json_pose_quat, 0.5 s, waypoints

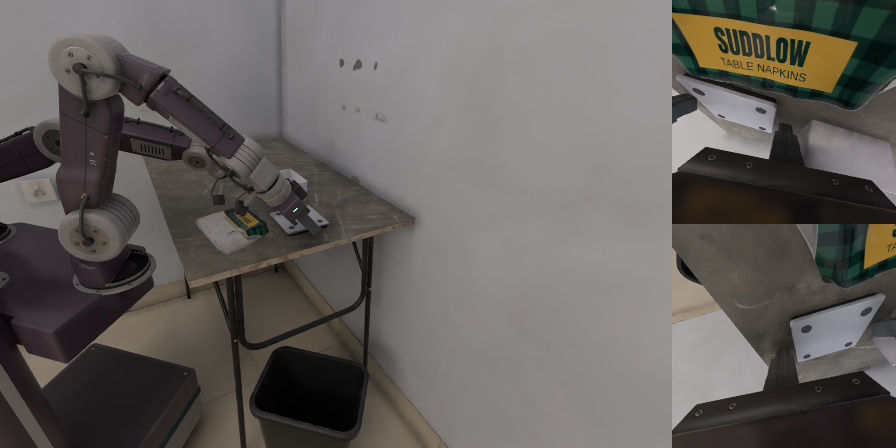R 292 -545 782, 49 -41 -77, 71 70 8, 0. L 402 -432 783, 52 -58 -63, 70 71 -8, 0. Camera -386 -733 1184, 86 17 -48, 23 -97 6
{"right": {"position": [0.292, -0.545, 0.782], "rotation": [0.328, 0.373, 0.863, -0.096], "gripper": 0.000}, "left": {"position": [0.402, -0.432, 0.783], "rotation": [0.385, 0.329, 0.839, -0.197], "gripper": 0.000}}

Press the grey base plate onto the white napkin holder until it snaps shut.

{"right": {"position": [0.292, -0.546, 0.783], "rotation": [0.324, 0.372, 0.865, -0.097]}, "left": {"position": [0.401, -0.430, 0.785], "rotation": [0.382, 0.325, 0.842, -0.197]}}
